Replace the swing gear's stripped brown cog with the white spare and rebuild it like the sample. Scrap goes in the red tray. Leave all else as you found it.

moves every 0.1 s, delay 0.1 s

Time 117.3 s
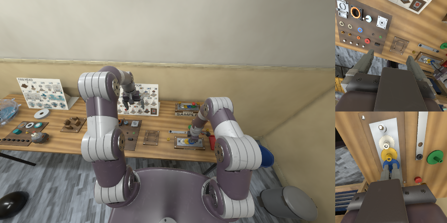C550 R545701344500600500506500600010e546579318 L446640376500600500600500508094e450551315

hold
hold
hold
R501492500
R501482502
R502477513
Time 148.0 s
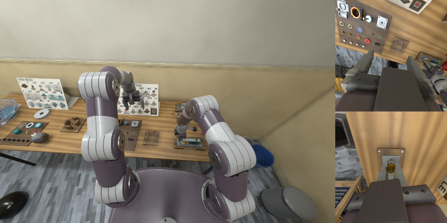C550 R522694345500600500497500600024e531575315 L446640376500600500600500508094e450551315

R500500499500559501500
R500500499499560501500
R500500499499560501500
R500500499500560501500
R500500499500560501500
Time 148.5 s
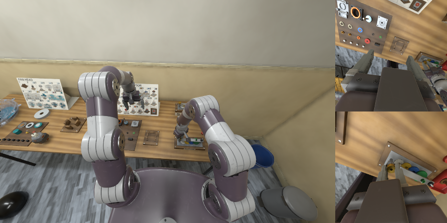C550 R522694345500600500588500547023e531575315 L446640376500600500600500508094e450551315

R500500499500560501500
R500499499500560501500
R500499499500559501500
R500500499500559501500
R500500499500560501500
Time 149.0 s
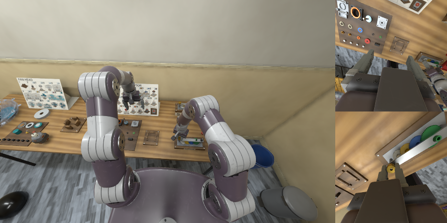C550 R522694345500600500581500442023e531575315 L446640376500600500600500508094e450551314

R500500499500559501500
R500500499500559501500
R500499499500560501500
R500499499500560501500
R500499499500559500500
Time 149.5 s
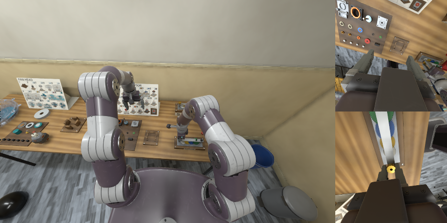C550 R522694345500600500495500400023e531575315 L446640376500600500600500508094e450551315

R500500499500559500500
R500500499500551501510
R500499499500511501500
R501499499500466500500
R501499499501444499500
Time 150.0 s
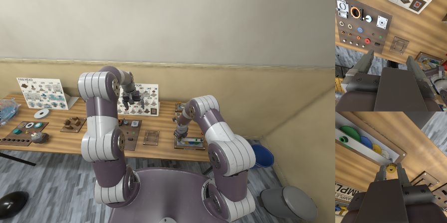C550 R522694345500600500430500428033e531575315 L446640376500600500600500508094e450551315

R500500499501440500500
R500499499500441500500
R501499499500441499500
R501499499500440499500
R500499499500441500500
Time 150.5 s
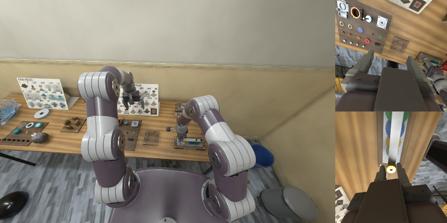C550 R522695345500600500533500405033e531575315 L446640376500600500600500508094e450551315

R500499499500441500500
R501499499500440500500
R501500499500440500500
R501500499501440500500
R500499499501440499500
